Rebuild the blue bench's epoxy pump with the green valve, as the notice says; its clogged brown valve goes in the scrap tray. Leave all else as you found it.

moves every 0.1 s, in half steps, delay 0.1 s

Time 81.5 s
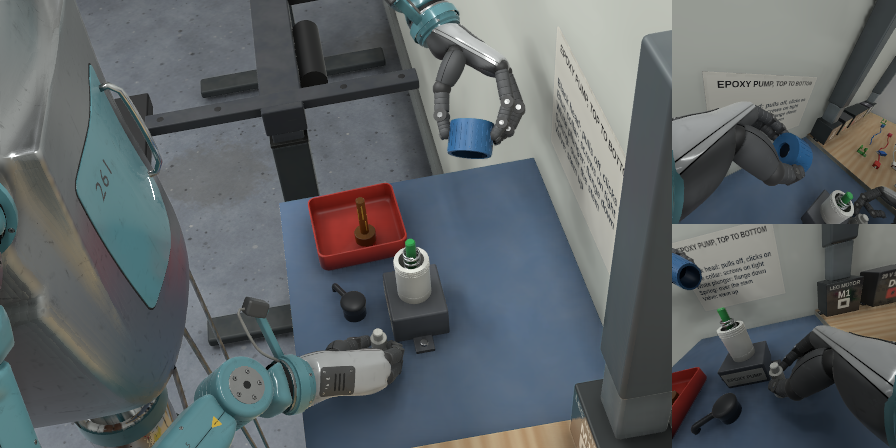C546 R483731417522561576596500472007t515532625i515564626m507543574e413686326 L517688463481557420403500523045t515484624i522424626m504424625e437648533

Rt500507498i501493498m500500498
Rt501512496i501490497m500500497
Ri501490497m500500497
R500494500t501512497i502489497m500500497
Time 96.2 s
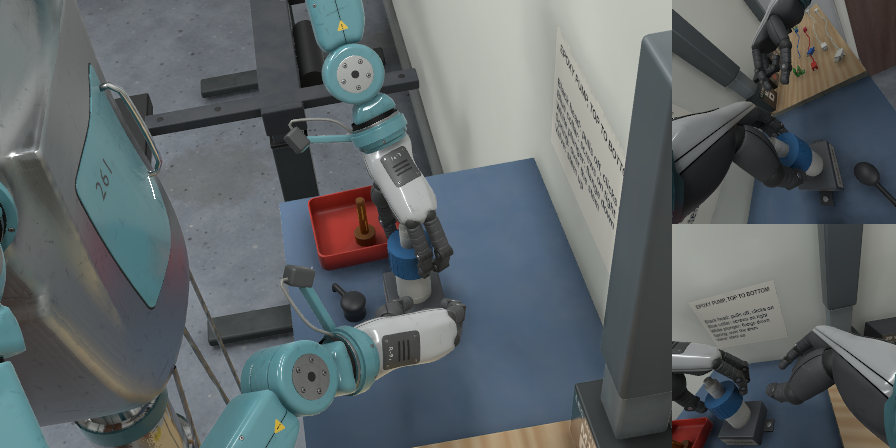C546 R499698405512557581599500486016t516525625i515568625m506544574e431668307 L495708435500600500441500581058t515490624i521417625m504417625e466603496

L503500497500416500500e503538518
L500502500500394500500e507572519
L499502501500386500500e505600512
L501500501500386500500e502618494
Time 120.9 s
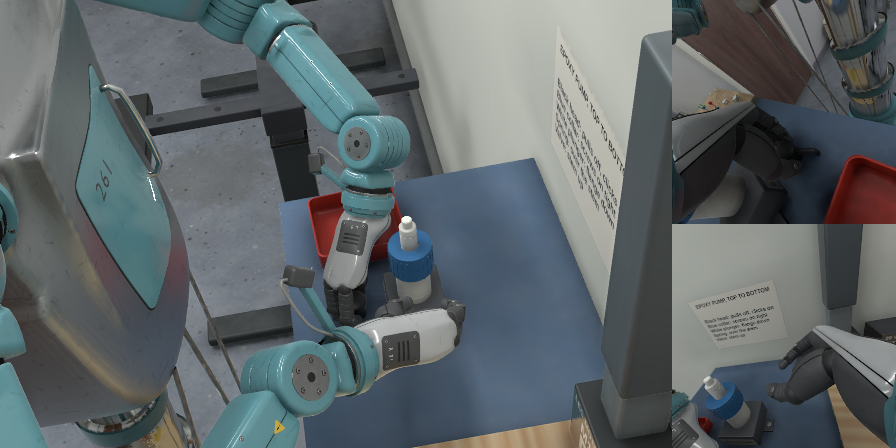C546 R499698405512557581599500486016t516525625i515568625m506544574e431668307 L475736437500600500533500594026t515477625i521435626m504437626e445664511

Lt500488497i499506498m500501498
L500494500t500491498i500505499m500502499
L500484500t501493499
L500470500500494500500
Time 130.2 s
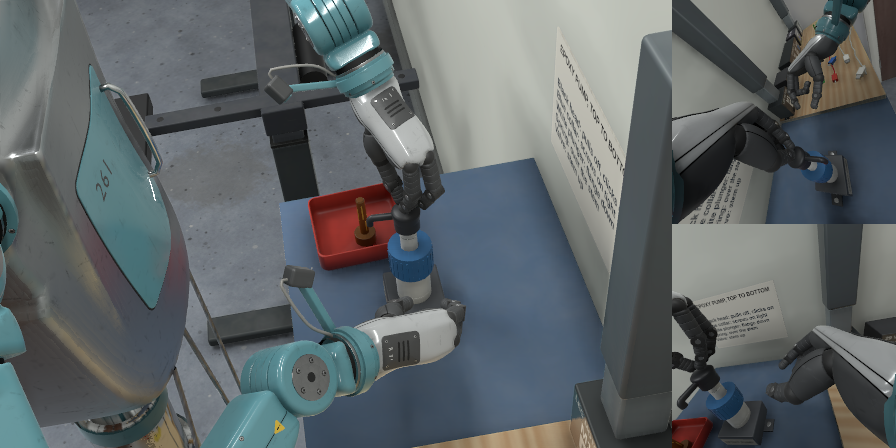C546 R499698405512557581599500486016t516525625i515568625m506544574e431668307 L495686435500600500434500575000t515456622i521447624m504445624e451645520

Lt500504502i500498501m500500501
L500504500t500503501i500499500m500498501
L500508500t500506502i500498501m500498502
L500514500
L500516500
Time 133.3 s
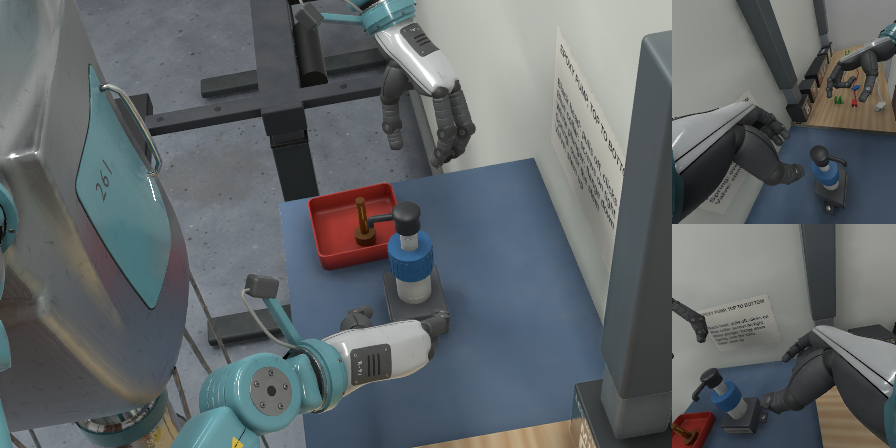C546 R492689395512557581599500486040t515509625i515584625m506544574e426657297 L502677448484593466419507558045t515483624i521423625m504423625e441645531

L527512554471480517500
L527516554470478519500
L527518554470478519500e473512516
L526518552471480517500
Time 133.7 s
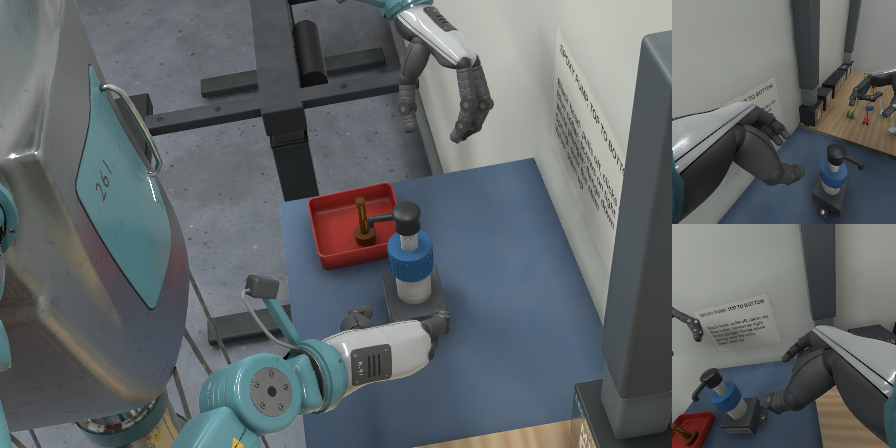C546 R492689395512557581599500486040t515509625i515584625m506544574e426657297 L507679458480581445410507543045t515483624i521423625m504423625e435648535

L524518551471480517500
L520516544475482516500
L516514536481486513500
L510508519489492506500
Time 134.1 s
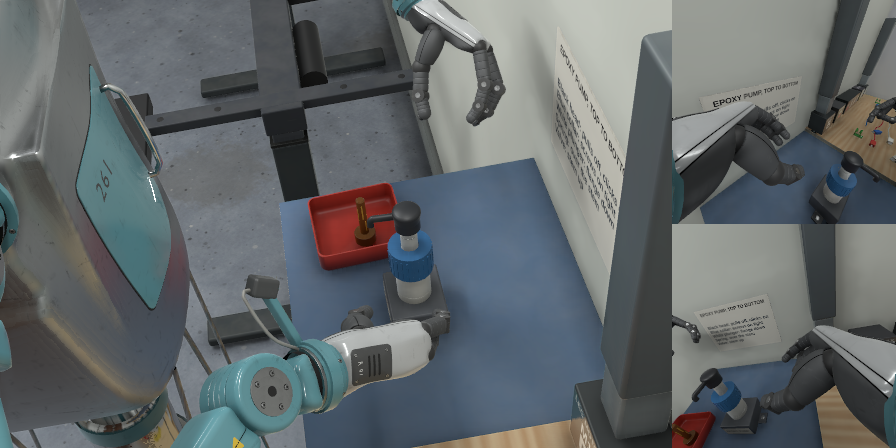C546 R492689395512557581599500486040t515509625i515584625m506544574e426657297 L512682467480567429405503530045t515483624i521423625m504423625e432652535

hold
hold
hold
hold
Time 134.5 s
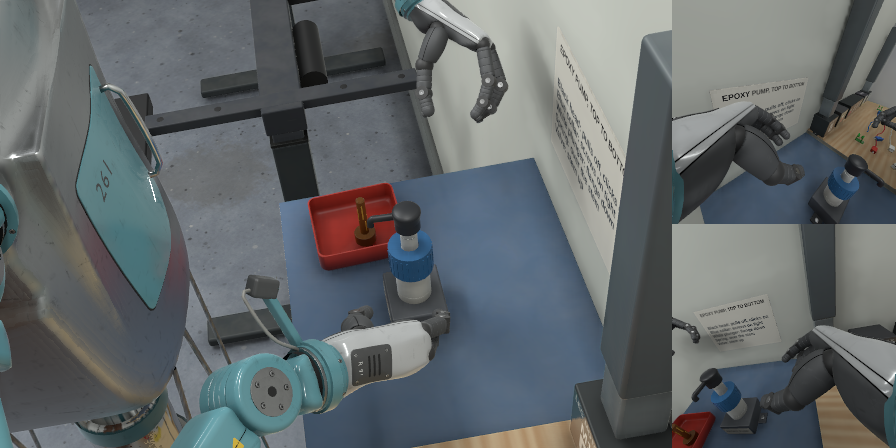C546 R492689395512557581599500486040t515509625i515584625m506544574e426657297 L512683468480566427404503529045t515483624i521423625m504423625e431652535

hold
hold
hold
hold
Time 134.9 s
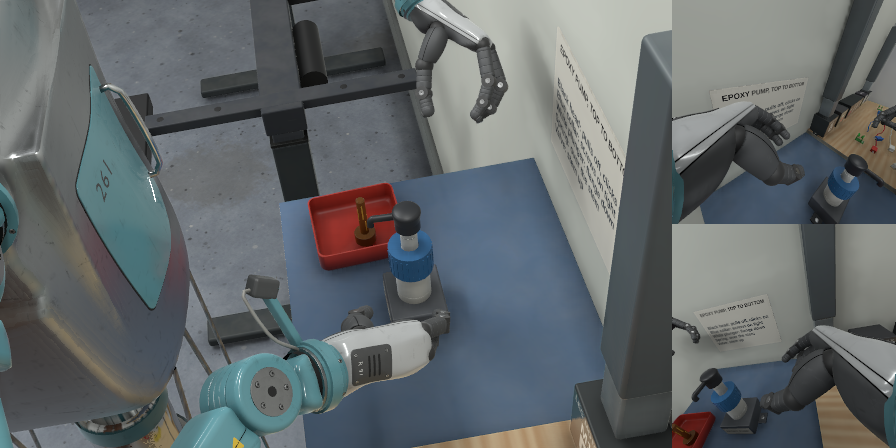C546 R492689395512557581599500486040t515509625i515584625m506544574e426657297 L512683468480566427404503529045t515483624i521423625m504423625e431652535

hold
hold
hold
hold
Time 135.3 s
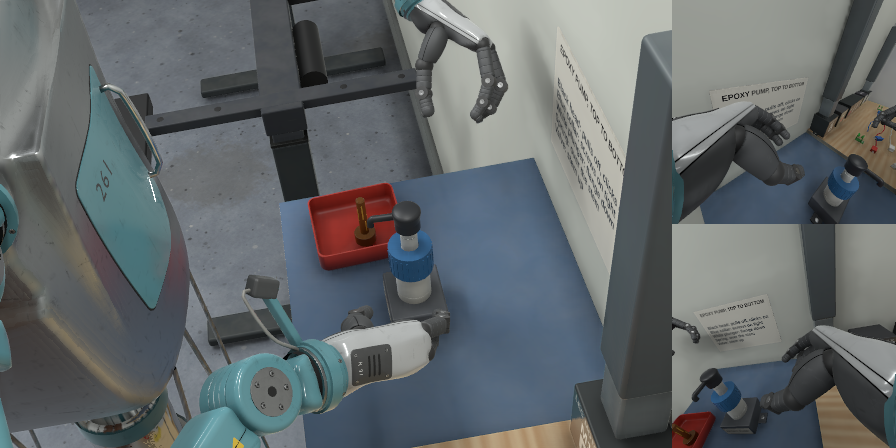C546 R492689395512557581599500486040t515509625i515584625m506544574e426657297 L512683468480566427404503529045t515483624i521423625m504423625e431652535

done
